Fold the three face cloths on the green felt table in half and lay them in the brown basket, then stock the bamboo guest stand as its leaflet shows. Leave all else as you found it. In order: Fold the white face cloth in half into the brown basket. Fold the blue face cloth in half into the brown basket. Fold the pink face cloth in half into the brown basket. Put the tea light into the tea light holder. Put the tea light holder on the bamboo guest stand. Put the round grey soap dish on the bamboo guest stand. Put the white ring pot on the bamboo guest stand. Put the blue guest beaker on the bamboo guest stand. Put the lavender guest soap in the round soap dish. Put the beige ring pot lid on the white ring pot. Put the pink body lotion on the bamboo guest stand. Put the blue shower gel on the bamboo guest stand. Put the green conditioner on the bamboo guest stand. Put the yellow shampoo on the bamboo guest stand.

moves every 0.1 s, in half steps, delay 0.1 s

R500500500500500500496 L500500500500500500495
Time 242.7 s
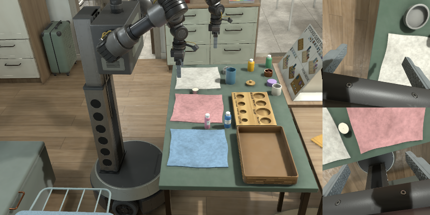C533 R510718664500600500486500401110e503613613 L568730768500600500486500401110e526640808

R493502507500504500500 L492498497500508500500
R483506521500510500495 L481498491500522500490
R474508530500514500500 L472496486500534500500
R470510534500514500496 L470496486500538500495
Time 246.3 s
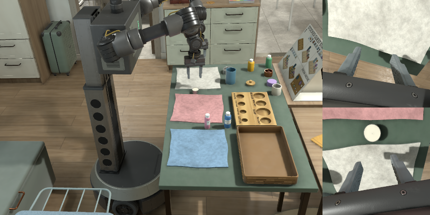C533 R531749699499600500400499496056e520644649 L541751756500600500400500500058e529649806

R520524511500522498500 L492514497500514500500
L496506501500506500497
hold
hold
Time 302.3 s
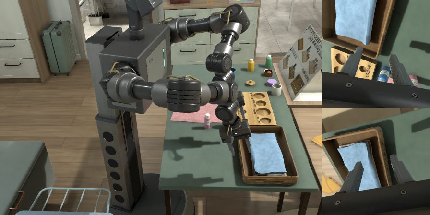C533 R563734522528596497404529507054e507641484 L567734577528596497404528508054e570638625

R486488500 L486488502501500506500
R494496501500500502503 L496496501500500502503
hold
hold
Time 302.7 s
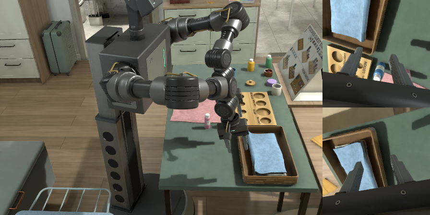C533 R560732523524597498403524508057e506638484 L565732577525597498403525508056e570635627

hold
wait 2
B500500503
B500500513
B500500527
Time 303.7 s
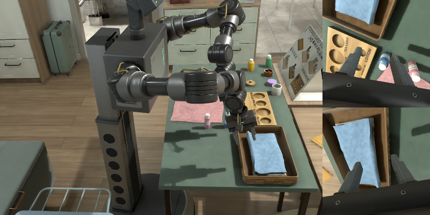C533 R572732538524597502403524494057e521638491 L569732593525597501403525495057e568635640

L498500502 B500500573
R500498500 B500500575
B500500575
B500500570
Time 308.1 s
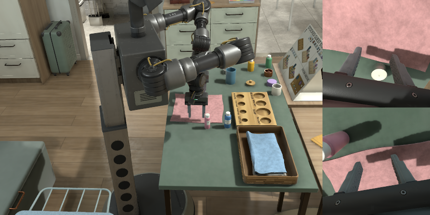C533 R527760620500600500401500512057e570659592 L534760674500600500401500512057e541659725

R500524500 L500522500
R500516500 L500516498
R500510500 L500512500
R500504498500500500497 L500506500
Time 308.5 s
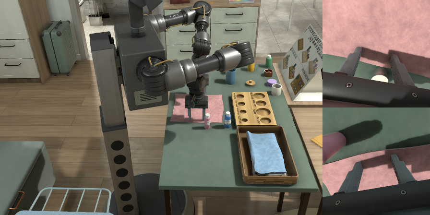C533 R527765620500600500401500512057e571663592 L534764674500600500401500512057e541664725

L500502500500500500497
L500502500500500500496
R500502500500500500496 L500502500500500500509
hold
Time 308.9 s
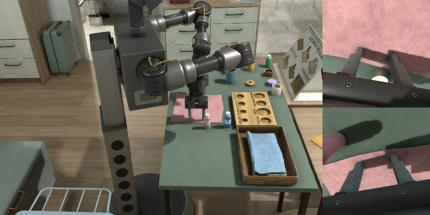C533 R527765620500600500401500512053e571664592 L534765674500600500401500512053e541664725

hold
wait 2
R500502500500500500503
hold
hold
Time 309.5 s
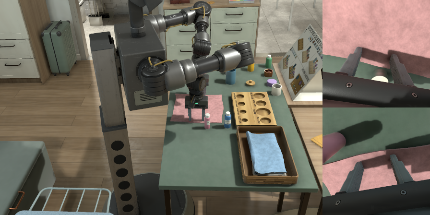C533 R527765620500600500401500512053e571664592 L534765674500600500401500512055e542664725

R500502500500500500492 L500502500500500500493
hold
L500502500500500500493
hold
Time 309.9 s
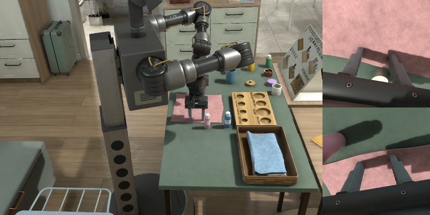C533 R527765620500600500401500512049e571664592 L534765674500600500401500512049e542664725

R500502498500500500497 L500502500500500500497
hold
hold
hold
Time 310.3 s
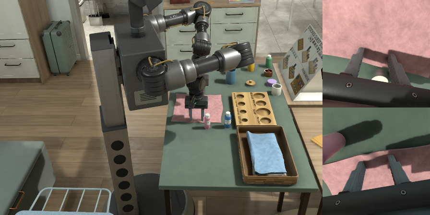C533 R527765620500600500401500512046e571664592 L533765674500600500401500512046e542664725

hold
hold
R500502500500500500494 L500502500500500500494
hold
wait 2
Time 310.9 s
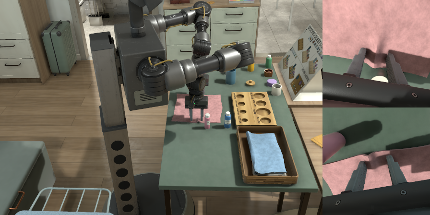C533 R527765620500600500401500512040e571664592 L533765673500600500401500512041e542664725

R500502498500500500492 L500502500500500500491
hold
R502502500500500500497
hold
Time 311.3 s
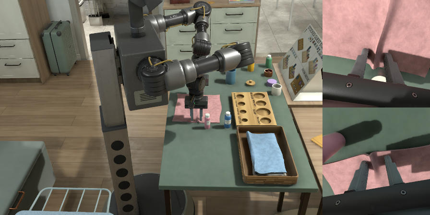C533 R527765620501600500401501512033e571664592 L533765673500600500401500512032e542664725

R502502500498500500494 L502502502500500500492
hold
R500504498500500500497
hold
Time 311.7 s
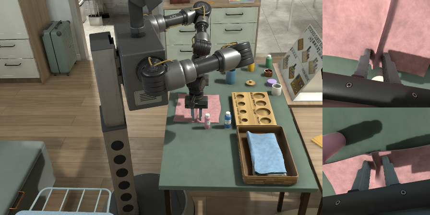C533 R527765620501600500401501512025e571664592 L534765673500600500401500513024e541664725

R500502498500500502494 L500502502500498500492
hold
R500502500500500500497 L500502500
hold
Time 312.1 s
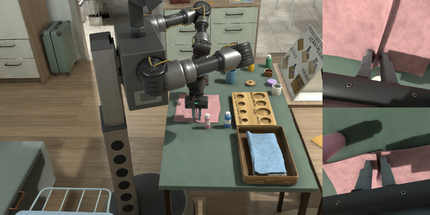C533 R527765620500600500401500512017e571664592 L534765674500600500401500512017e541664726

R498502500498500500494 L500502500500500500493
Re499496504
L500502500500500500497
hold
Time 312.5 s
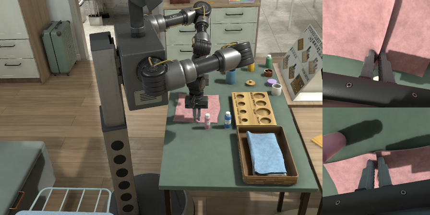C533 R527765620501600500401501512009e571663592 L534765673500600500401500512010e541664725

L498502500500500500503
R498504500500500502495 L498502500500500500495
hold
hold
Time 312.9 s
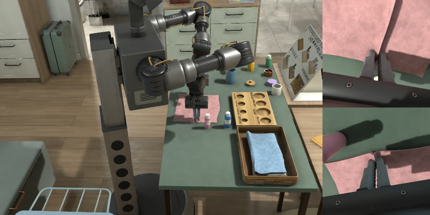C533 R527765620501600500401501512005e571663592 L534765673501600500401501512009e541664725

L500502502
hold
hold
R498498498 L500496502
R498492498 L500490502
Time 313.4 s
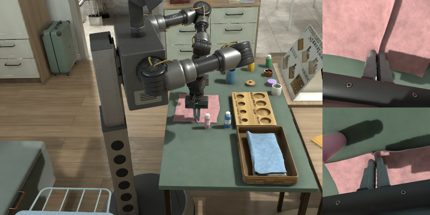C533 R527765620500600500401500512005e571663592 L534765673500600499401501512005e541664726

R498482500500500500500 L500480500
R498472500 L500472500
R498464500 L498464500
R500460500 L498460500
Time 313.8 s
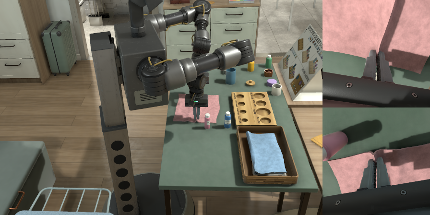C533 R527761620500600500401500512004e570660592 L534761674500600500401501512005e541661726

R500458500 L500458500
R500458500 L500458500
R500458500 L500458500
R502456500 L500456500e491454495
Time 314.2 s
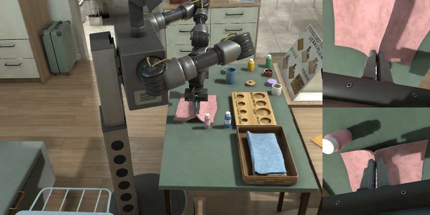C533 R527753620500600500401500512004e570652591 L534753674501600499401501512005e540654726

R502454500 L502454502
R504452501e492446485 L502452502
R504450501500498500500 L502450502500498502500
R506448501 L504448501
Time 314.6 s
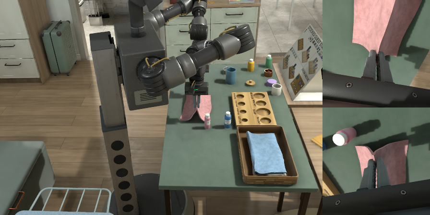C533 R527744620500600500401500512004e569643589 L534744674501600500401501512005e537645727

R506448501 L504446501
R508448501 L504448501
R508450501500498500500 L506450501500498500500
R510452501500496500500 L506452501500496500500
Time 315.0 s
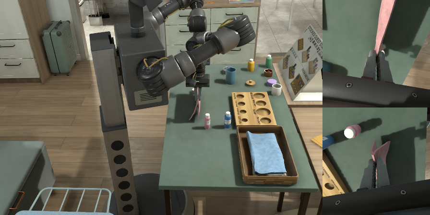C533 R529733620500600500401500511004e567633584 L535733674500600500401500511005e534636729

R520452499500494500500 L510452499500494500500
R530450498500492500500 L516450498500492500500
R546450494500490500500 L523450495500488500500e479458497
R555450492500486500500 L527450494500484500500
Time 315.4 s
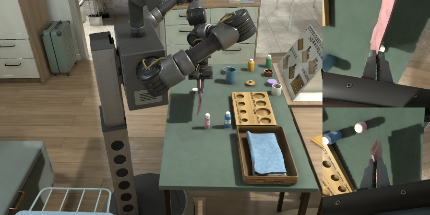C533 R533723620500600500400500507004e565625576 L537723674500600500400500508005e529628730

R560452494500484500500e491468447 L529452494500484500500
R558458494500484500500 L527458494500484500500
R546468496500486500500 L522468495500486500500
R532480498500490498500 L514480498500490500500
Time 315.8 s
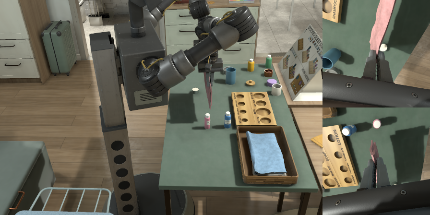C533 R544713619500600500400500497004e564619565 L542713673500600500400500497005e526621728

R518490499 L508490499
hold
hold
L500500500
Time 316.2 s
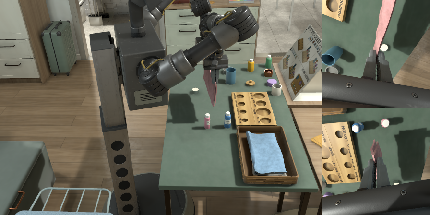C533 R549711618500600500400500493004e563618563 L544711673500600500400500493005e525620728

hold
hold
hold
hold
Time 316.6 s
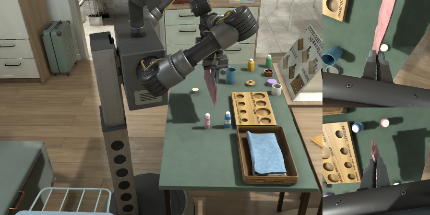C533 R548711618501600500400501493004e563618563 L544711672500600500400500493005e525620728

hold
hold
hold
hold
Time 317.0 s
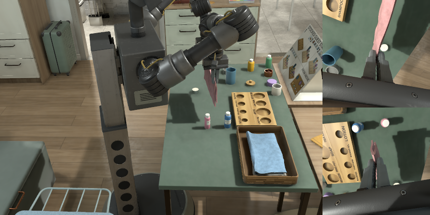C533 R548711619501600500400501493004e563618563 L544711673500600500400500493005e525620728

hold
hold
hold
hold
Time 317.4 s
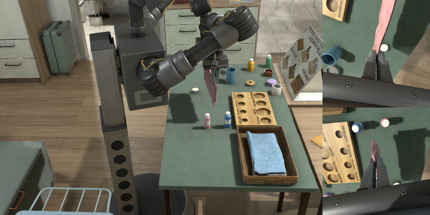C533 R548711618501600500400501493004e563618563 L544711673500600500400500493005e525620728

hold
hold
hold
hold
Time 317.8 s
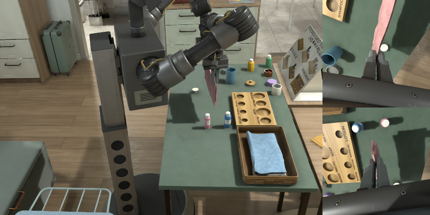C533 R548711618500600500400501493004e563618563 L544711673500600500400500493005e525620728

hold
hold
B500500498
B500500490
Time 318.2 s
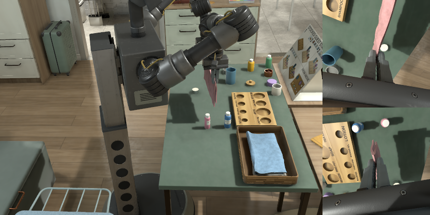C533 R548711618501600500400501493004e563618563 L544711673500600500400500493005e525620728

B500500476
R499500496 B500500461
L501498494 B500500449
B500500440
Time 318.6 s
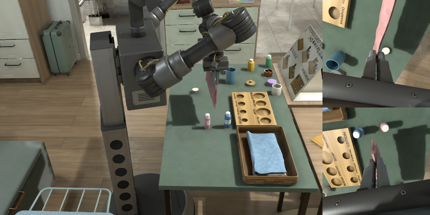C533 R548711613501600500400501499004e559618556 L548711667500600499400500499005e532620723

B500500432
L500500500 B500500427
B500500425
R500500498 B500500426
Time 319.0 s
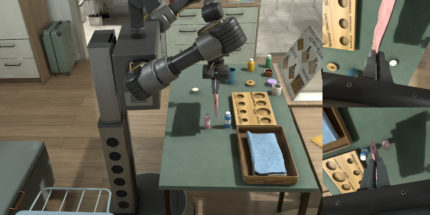C533 R546711593501600500402500519004e545618536 L556711647500600500402500518005e552620705

B500500428
B500500435
B500500444
B500500455
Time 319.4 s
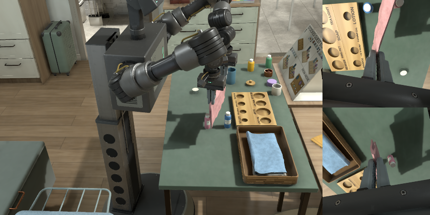C533 R539711574501600500408500539004e526618518 L560711624500600500408500539005e568620682

R501498504 B500500468
L501500504 B500500482
hold
R501500504 L501500504
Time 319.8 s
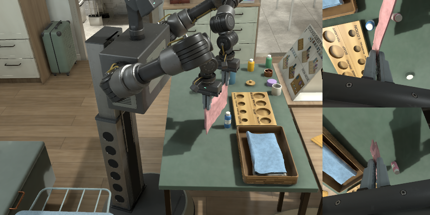C533 R534711565501600500412501548004e516618511 L560711613500600500412500548005e574620670

hold
hold
hold
hold
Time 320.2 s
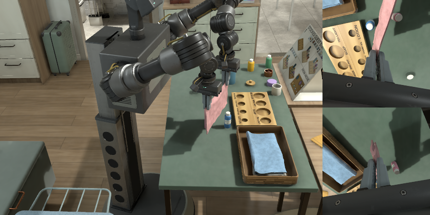C533 R534711566501600500412501548004e516618511 L560711613500600500412500548005e574620670

hold
hold
hold
hold
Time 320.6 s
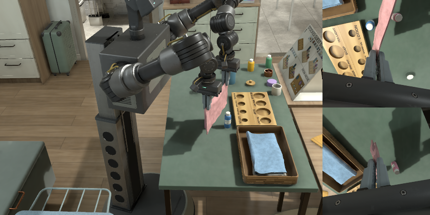C533 R534711566501600500412501548004e516618511 L560711613500600500412500548005e574620670

hold
hold
hold
R505500495 L503500495
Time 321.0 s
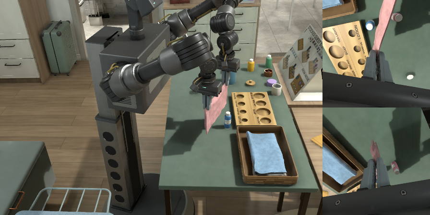C533 R534711566501600500412501548004e516618511 L560711613500600500412500548005e574620670

R512500488500498500500 L509500491500498498500
R525500476500494500500 L516500484500496498500
R538500466500492498500 L523500475500492498500
R550500457498490498500 L532502467500490498500
